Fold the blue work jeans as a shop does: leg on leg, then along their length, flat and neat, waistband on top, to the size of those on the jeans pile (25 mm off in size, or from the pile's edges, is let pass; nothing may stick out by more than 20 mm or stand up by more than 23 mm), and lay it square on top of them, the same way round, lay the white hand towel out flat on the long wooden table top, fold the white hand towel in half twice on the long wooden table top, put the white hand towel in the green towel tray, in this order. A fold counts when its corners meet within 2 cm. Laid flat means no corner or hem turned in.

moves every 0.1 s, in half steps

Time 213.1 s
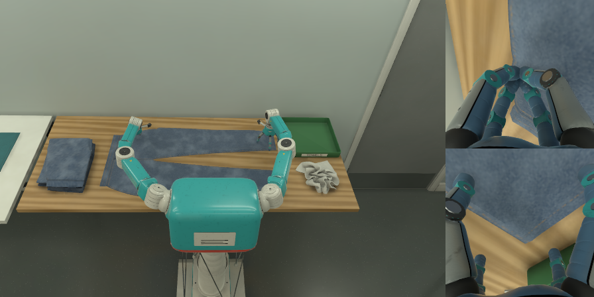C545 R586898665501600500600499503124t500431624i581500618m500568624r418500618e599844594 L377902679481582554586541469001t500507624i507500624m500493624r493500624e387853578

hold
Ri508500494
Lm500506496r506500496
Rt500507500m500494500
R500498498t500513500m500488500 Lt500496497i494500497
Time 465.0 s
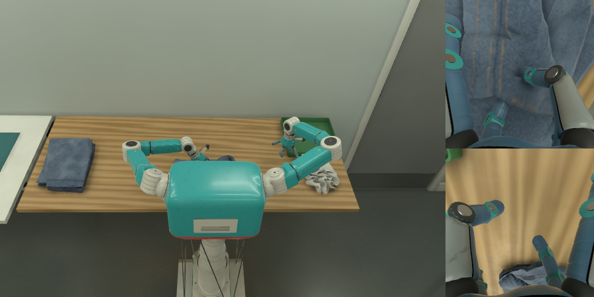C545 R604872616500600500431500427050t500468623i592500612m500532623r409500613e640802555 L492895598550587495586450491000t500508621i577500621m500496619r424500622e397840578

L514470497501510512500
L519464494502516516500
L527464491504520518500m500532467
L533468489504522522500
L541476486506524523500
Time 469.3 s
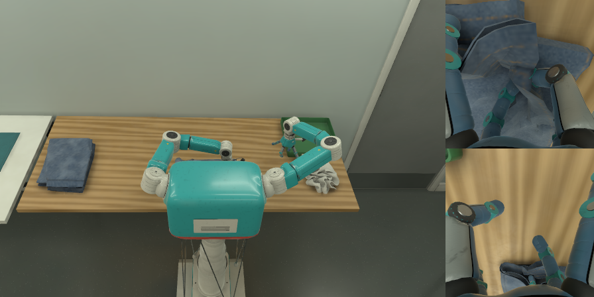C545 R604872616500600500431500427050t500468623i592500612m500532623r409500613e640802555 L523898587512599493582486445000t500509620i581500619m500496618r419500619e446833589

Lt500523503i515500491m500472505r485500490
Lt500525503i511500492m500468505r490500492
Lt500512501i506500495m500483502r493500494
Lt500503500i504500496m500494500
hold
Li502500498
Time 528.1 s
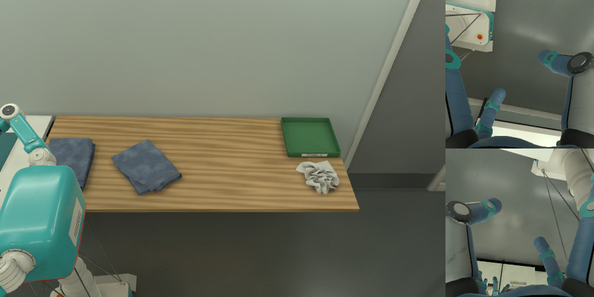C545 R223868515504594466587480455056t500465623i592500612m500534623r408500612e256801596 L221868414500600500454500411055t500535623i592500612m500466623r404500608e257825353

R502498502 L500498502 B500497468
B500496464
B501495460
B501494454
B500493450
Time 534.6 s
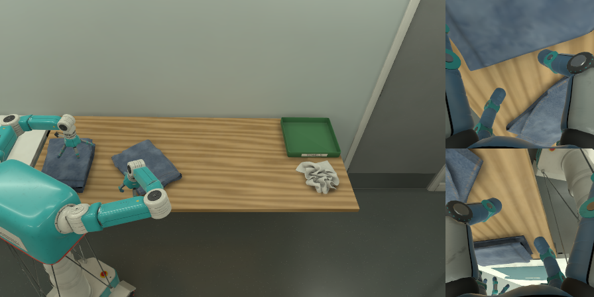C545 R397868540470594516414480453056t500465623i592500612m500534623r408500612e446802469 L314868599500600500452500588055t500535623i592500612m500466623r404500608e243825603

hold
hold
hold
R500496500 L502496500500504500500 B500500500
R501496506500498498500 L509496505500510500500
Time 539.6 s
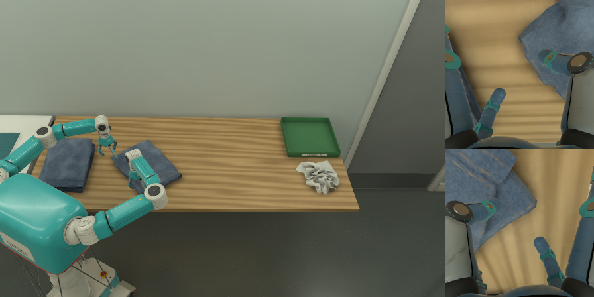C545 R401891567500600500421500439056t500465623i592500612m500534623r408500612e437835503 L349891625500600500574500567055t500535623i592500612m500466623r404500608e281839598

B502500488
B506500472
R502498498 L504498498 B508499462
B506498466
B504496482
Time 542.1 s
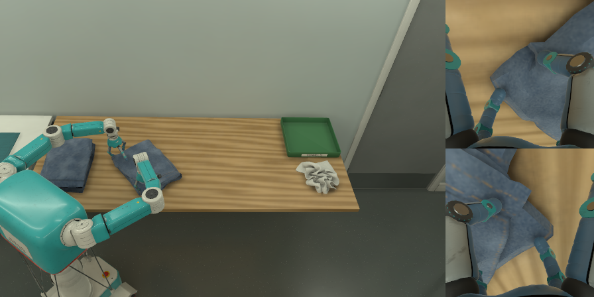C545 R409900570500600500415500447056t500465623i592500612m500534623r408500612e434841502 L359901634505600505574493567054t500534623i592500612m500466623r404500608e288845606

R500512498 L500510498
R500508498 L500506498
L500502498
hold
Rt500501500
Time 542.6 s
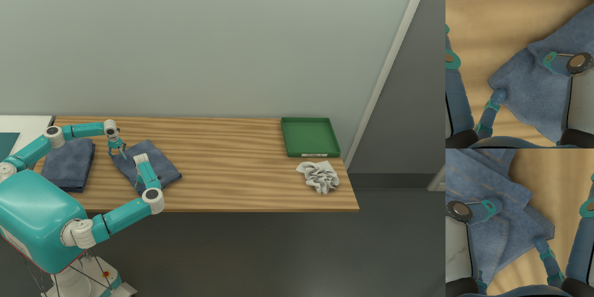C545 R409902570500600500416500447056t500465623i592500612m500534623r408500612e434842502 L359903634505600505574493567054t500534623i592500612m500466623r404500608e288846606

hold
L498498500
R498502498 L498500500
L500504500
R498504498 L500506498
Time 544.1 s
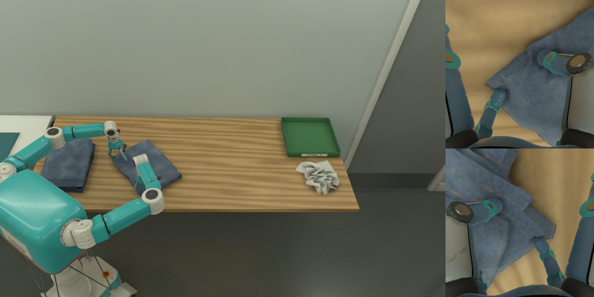C545 R409903570501600501416501446055t500466623i592500612m500534623r408500612e434843502 L359906634505600504574493567054t500534623i592500612m500466622r404500608e289848605

hold
hold
Rt500500501 L500506500m500498501
Rt500499501m500499500r495500496 Lm500498502
Rt500503500i503500497m500493499r496500497
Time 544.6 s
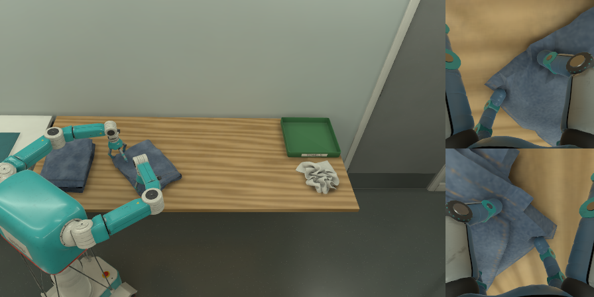C545 R409903571501600501416501446055t500466623i592500612m500534623r408500612e434843502 L359906634505600504574493567054t500534623i592500612m500466622r404500608e289848605

Rt500507499i501500500m500488497r500500499
Ri497500502m500489497r504500503
Ri496500503m500494499r505500504
Ri495500503m500499500r505500504
R502506498t500502500i498500502m500500501r504500502 Lt500496499i504500496m500506499
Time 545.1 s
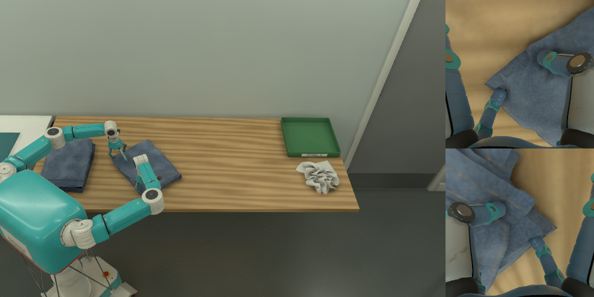C545 R409903571501600501415501447041t500471622i588500615m500525621r411500614e434843502 L359906634505600504574493567054t500534623i592500612m500466623r404500608e289847605

Rt500500501i503500498m500503501r499500499 L502506502t500488497i502500498m500518495r504500503
R504506500t500499501i508500493m500500501r493500494 Lt500478491i500500499m500532486r505500504
R506506499t500504499i505500496m500493498r495500497 L504506504t500470484i498500502m500540475r505500504
R506506499t500512496i501500499m500480492r501500501 L504502504t500476487i497500502m500531479r505500504
R504506500t500520491i498500501m500469483r505500504 L504500502t500490497i497500502m500512496r505500504
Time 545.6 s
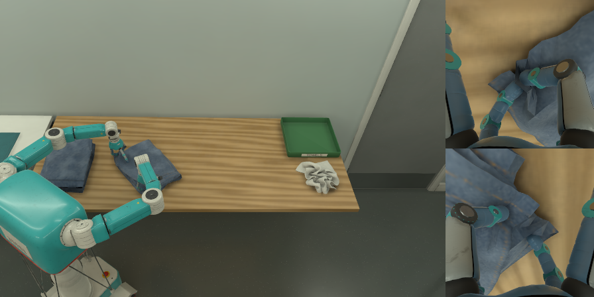C545 R410904571500600501415501447027t500477620i592500612m500517619r407500612e434843502 L360907635505600504574493567000t500509614i588500615m500497610r406500610e290848605

R504506500t500526486i496500503m500464474 L504502502t500498503i496500502m500502504
R506504499t500520489i495500504m500473481r505500504 L502504504t500500503i495500503m500498505r505500504
R506506499t500519490i494500504m500478485r505500504 L502502504t500500501i497500502m500496504
R506506499t500516492m500481488r505500504 L504502504t500504502i504500497m500492505r502500502
R508506499t500520488i496500503m500476482r505500504 L504502504t500506504i510500492m500488507r499500499
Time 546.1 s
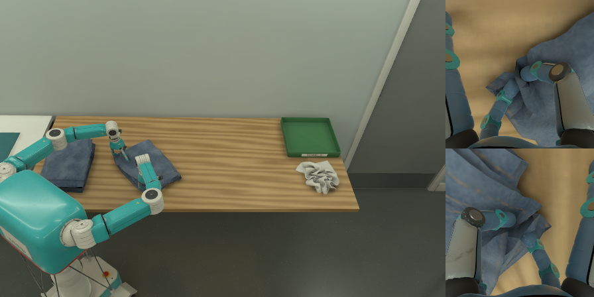C545 R411904572500600501415500447010t500485619i585500617m500508616r411500614e433843503 L361907636506600504574493567007t500512619i586500617m500492617r405500610e292848604

R508508499t500520488i494500503m500476483 L504502504t500507504i510500492m500488507r498500499
R508508499t500520488i495500503m500475482r504500503 Lt500503503i508500494r499500499
R510508499t500518490i498500501m500477485 L504504502i504500497m500492505
R510510501t500523485i497500501m500472477 L504506504t500496500i503500498m500497502r501500501
R510510501m500471477 L504508504t500489496i498500502m500508496r504500503
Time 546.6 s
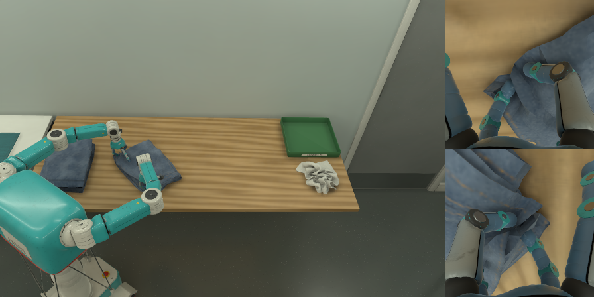C545 R412904573500600501416500446008t500487620i579500620m500508618r413500616e433843503 L362907637506600505574493567013t500514622i596500609m500487621r403500607e294848603

R510508501t500525482m500469473 L504508504t500481489i495500504m500522486r505500504
R510508501t500524481i497500501m500468471 Lt500475481m500532473r505500504
Rt500524481 L504504504t500478482i495500504m500530473r505500504
R508508499 Li495500504
L502504502i494500504
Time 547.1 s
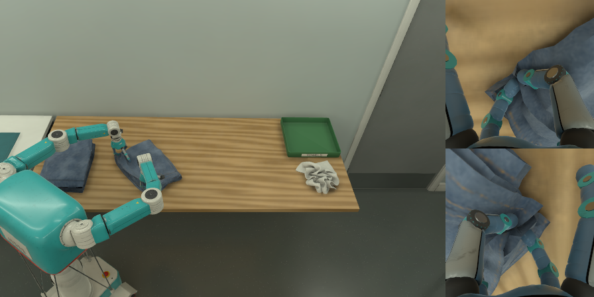C545 R412904573499600501416500446007t500488620i576500621m500508618r413500616e433843503 L362908637506600504574493567000t500505619i589500614m500493617r404500608e295849602

L500506502i494500504r505500504
Li494500504m500530473
Li494500503
L500508502i495500503
hold
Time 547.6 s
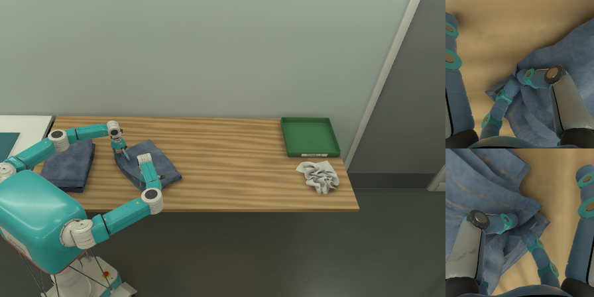C545 R412904573499600501416500446007t500488620i576500621m500508618r413500616e433843503 L362908637506600504574492567000t500505619i580500620m500493618r404500608e295849602

Li496500502
Li498500501
hold
Li499500500
hold
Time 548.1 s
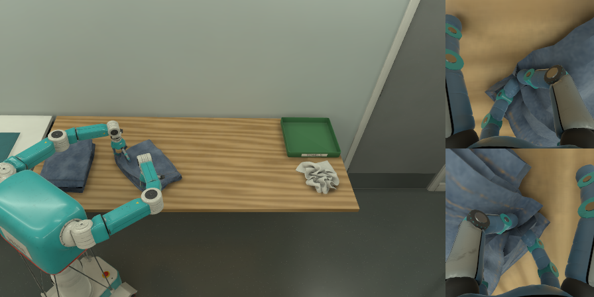C545 R412904573499600501416500446007t500488620i576500621m500508618r413500616e433843503 L362908637506600504574492567000t500505619i577500621m500493618r404500608e295849602

R506508497 L500506502i498500500
R504504498 L498502502i498500501
R504500496498500498500 L498496500
R499494494498498498500 L496490500
R495488492 L492482501500500504500t500478481m500530472
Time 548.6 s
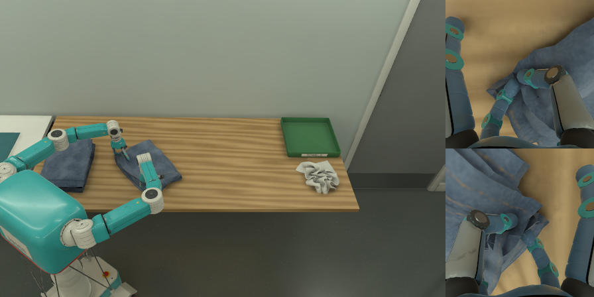C545 R412903573500600500416500446007t500488620i576500621m500508618r413500616e433843503 L362907637505600504574493567000t500506619i575500622m500494618r405500609e294848603

R491482493498498498500 L490476499r505500504
R487480491 L490474497502502502500r505500504
R481480492500502498500r502500501 L488476497502504500500r505500504
R477480490500504500500 L484478500502506500500r505500504
R475480493500504500500 L484478500500506500500r506500504
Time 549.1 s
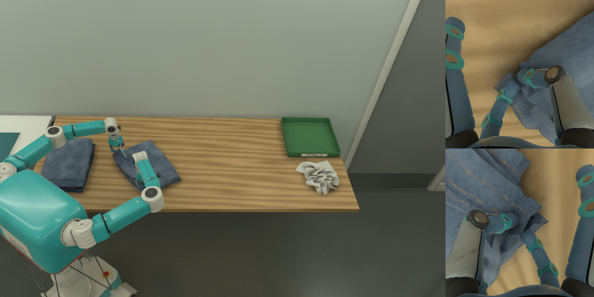C545 R408898571501600499415500447006t500487620i576500621m500507618r416500618e433841503 L359901637504600505576493564000t500506619i575500622m500494618r412500615e290845605

R473482493500504500500r503500501 L484478500500504500500r506500504
R471482491500506500500r504500502 L482478500500504500500r506500503
R469484491500506500500r505500503 L480480500500506500500r506500503
R467486491500504500500r505500503 L478482500500506500500r506500503
R463486492500504500500r504500502 L478484500500506502500
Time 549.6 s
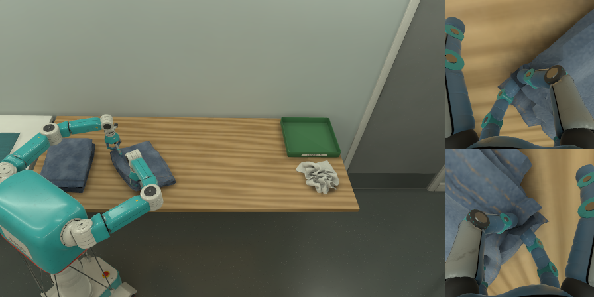C545 R401895569501600499413500451006t500487620i576500621m500507618r420500620e432839504 L355897638505600505579493561000t500506619i575500622m500494618r420500619e285843608

R463486492500504500500r502500501 L478484502500506502500r503500502
R465490492500504500500 L480486502500504500500r503500502
R471492493r501500500 L482488502500504500500
R477492494500502500500 L486492499r502500501
R483494494 L490492499
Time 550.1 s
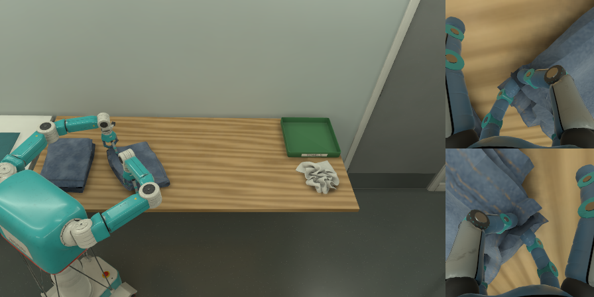C545 R392893568501600499411500454006t500487620i576500621m500507618r423500621e430837507 L350895638504600505582494557000t500506619i575500622m500494618r424500622e280841609

R489496495r502500501
L496496500
R498496498
L498496498
hold
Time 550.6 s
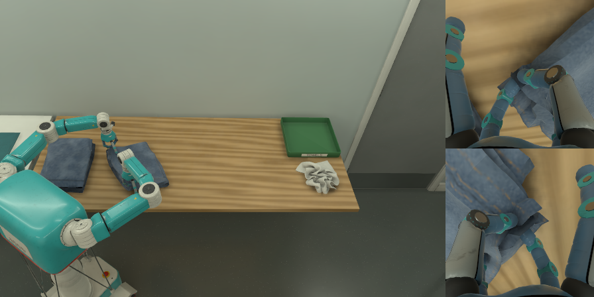C545 R391893568501600499411500454006t500487620i576500621m500507618r424500622e430837507 L349894639504600505582494558000t500506619i575500622m500494618r424500622e280841610

hold
R496492496500502500500 L496492500500502500500
R492488497 L494486501
R486480497500502500500 L492478501502502498500
R479474496500504500500 L490474499502504498500
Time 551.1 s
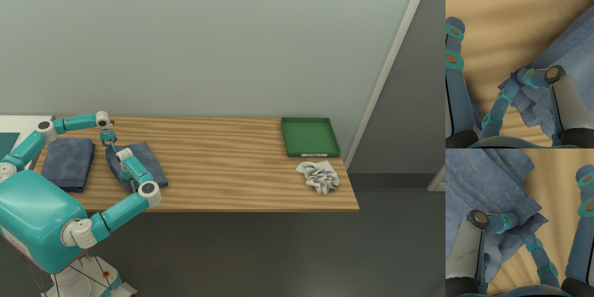C545 R389891568500600499411500455006t500487620i576500621m500507618r424500622e430837507 L348892639505600505582493556000t500506619i575500622m500494617r424500622e279840610

R473468495502504500500 L486468501502506500500
R469466495502504500500 L482464502502506500500
R467466493500506500500 L480462502504506498500
R465468494500506500500 L478464504504506498500
R463470496500506500500 L478468504502508500500
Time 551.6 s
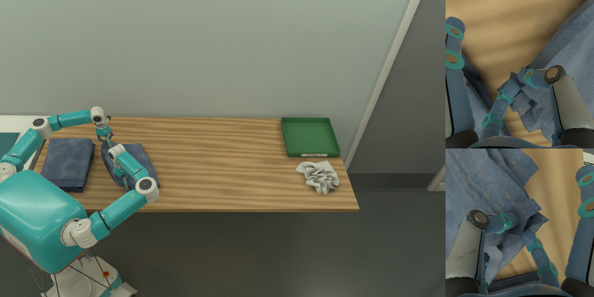C545 R381884567500600500408500460006t500487620i576500621m500507618r424500622e427832510 L344884640506600508585491551000t500506619i575500622m500494617r424500622e273836611

R461470496 L478470502502508500500
R461472496502506500500m500469471 L476472502502506500500
R459474494502506502500 L476472502502506500500
R457476494500506504500t500525481 L476474502502506500500
R457478496498506504500 L474476503502506500500
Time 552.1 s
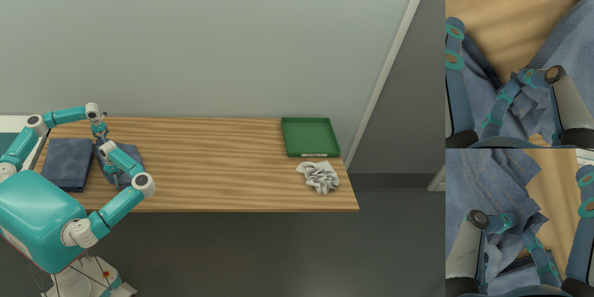C545 R370878566498600500407498465006t500487621i576500621m500506618r424500622e422829514 L338878641507599509588490546000t500506619i575500622m500494617r424500622e267833612

R455480497498506504500 L470478505504506502500
R453480497500506504500 L470478505504508502500
R451480495500506504500t500526480 L470478503502508502500
R451480495500506504500 L468480503502506502500
R451482495500506504500 L466482504502506502500
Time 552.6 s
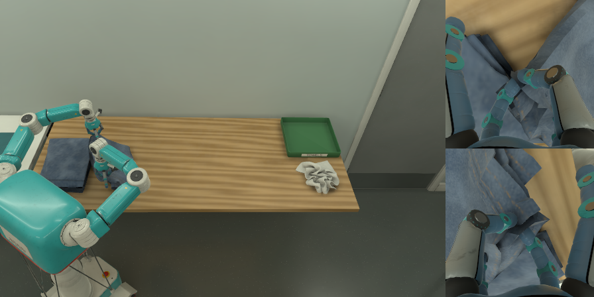C545 R358874566495600500405495470006t500487621i576500621m500506618r425500622e416827519 L330873643506599511591490540000t500506620i575500622m500495617r424500622e260830613

R453486497500506504500 L468484503502506502500
R459488496500506504500 L472486503502506500500
R466490498500504504500 L478490502502504500500
R476492497 L484492500502502500500
R483494496 L488494499
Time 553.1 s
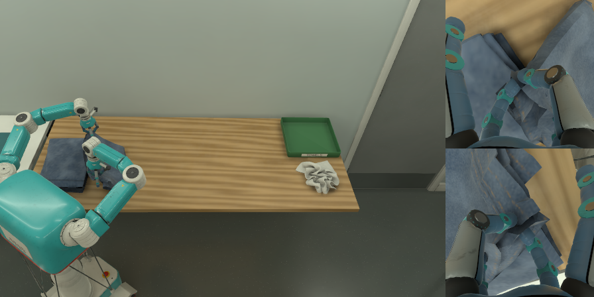C545 R349872566492600500404492473006t500487621i576500621m500506618r425500622e411826522 L324871644506599512593490536000t500506620i575500622m500495617r424500622e254829613

R492494497500502500500 Lt500477480
hold
hold
hold
L498494498
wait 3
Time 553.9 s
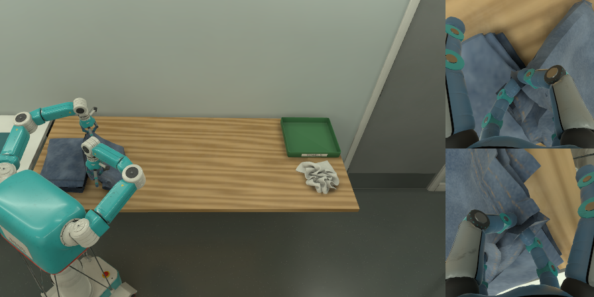C545 R348872566491600500404492474006t500487621i576500621m500506618r425500622e411825523 L324871644506599513593490536000t500506620i575500622m500495617r424500622e253829613

R494496497 L494496499502502500500
R486496497500498502500 L488494499
R476494499 L480494500502502502500
R470494499498498504500 L474494503504502502500
R460492500500498504500 L468496503504502502500
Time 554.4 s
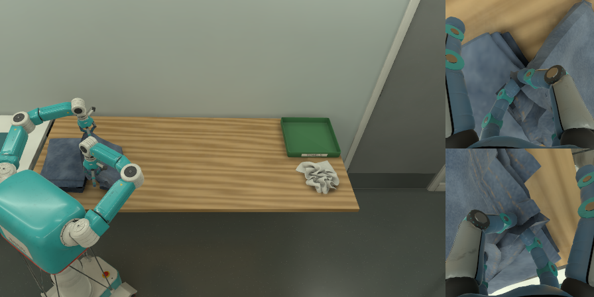C545 R344872566489599499404490472006t500487621i576500621m500506618r425500622e408826524 L320871645505599514593490534000t500506620i575500622m500495617r424500622e250829613

R454492501501498506500 L462494504506504501500m500529473
R450492501501496506500 L458494504506504501500
R450494501501496506500 L460494504506504499500
R450494499501496506500 L460494504506504499500
R452494499501498506500 L460494504506504501500
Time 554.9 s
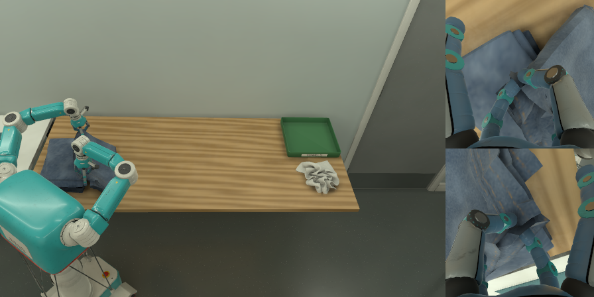C545 R331871567484599499406485470006t500487621i576500621m500506618r425500622e400826529 L310871646506598519594489531000t500506620i575500622m500495617r424500622e240828611

R452492501501498506500 L462494504504504502500
R456492501501498506500 L464494504504502502500
R462494500500496504500 L468494501504502502500
R470494499 L474494501504502502500
R478494498500498502500 L482496500
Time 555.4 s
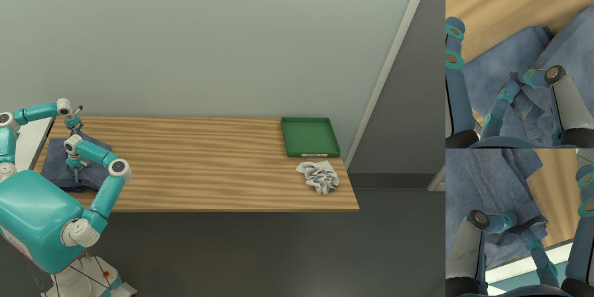C545 R320871568481598499407481467006t500487621i576500621m500506618r425500622e393826532 L301870648505597523595489528000t500506620i575500622m500495617r424500622e232828609

R486496497 L488496501502502500500
R494496499500500502500
L496494498
hold
hold
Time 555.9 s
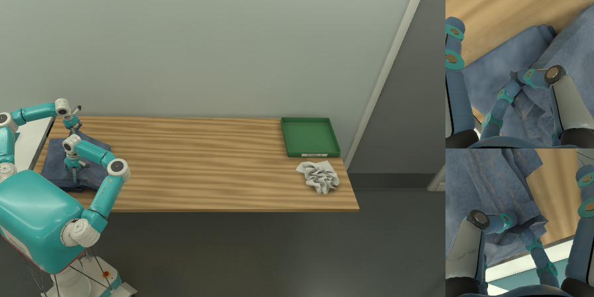C545 R318871568479598499408480467006t500487621i576500621m500506618r425500622e392826532 L300871648505597524596488527000t500506620i575500622m500495617r424500622e230828609

R498496496
hold
R500494496 L502494498
B500500502
R502496498 L504496498 B500500504
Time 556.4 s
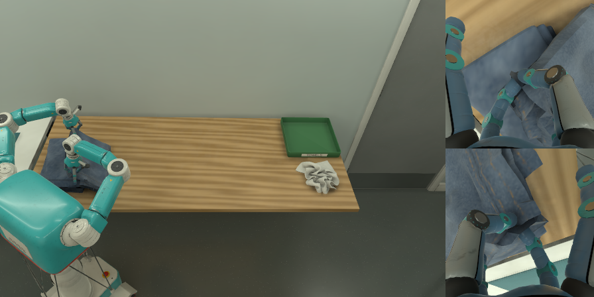C545 R318871568479598499408480467006t500487621i576500621m500506618r425500622e392826532 L300871648505597524596488527000t500506620i575500622m500495617r424500622e231828609

R502496498500502500500 L504496500 B500500507
R502496496 L504494498500502500500 B500500509
R502494496 L506494497 B500500511
R506496495502502500500 L512496499500502500500 B500501512
R508496495500504500500 L516496500500504500500 B500501514
